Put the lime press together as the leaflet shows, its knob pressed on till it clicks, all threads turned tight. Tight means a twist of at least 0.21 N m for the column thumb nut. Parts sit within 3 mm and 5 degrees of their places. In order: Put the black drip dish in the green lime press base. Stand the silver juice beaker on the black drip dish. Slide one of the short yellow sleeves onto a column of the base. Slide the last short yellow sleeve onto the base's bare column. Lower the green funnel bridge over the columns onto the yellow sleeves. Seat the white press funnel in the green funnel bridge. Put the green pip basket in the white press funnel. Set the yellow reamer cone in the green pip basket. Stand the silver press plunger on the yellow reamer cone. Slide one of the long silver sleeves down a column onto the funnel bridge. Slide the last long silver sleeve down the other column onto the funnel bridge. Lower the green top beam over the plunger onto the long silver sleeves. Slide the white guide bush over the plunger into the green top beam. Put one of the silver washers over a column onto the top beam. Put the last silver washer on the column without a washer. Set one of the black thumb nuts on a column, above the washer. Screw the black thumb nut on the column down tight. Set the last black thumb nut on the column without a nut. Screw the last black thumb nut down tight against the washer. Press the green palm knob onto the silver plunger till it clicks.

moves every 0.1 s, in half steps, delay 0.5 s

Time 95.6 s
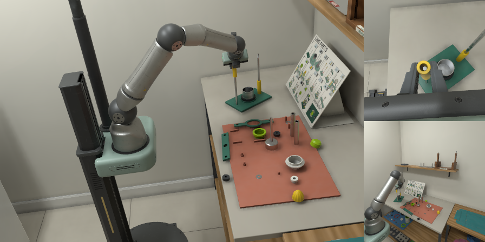C532 R532710694498574567600497505018e470629602

R500506500
R500504500500502500500
hold
R500502502502500500500
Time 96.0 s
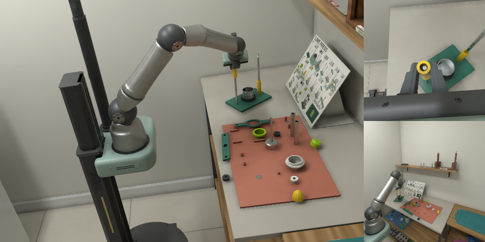C532 R532711694498574567600498505018e470629602

R500504502
R500506502
R500506500
R500506500
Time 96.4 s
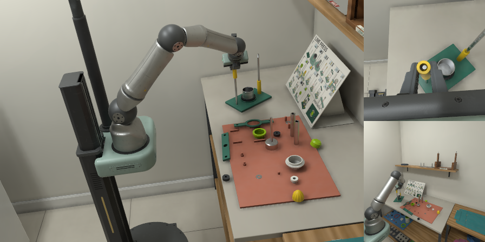C532 R532712694499574567600498505018e471629601

hold
R500504502500500500500
R500504502
hold
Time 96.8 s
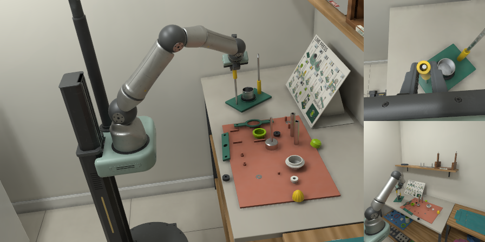C532 R532712694498574567600498505018e471629601

R500500500
hold
hold
hold
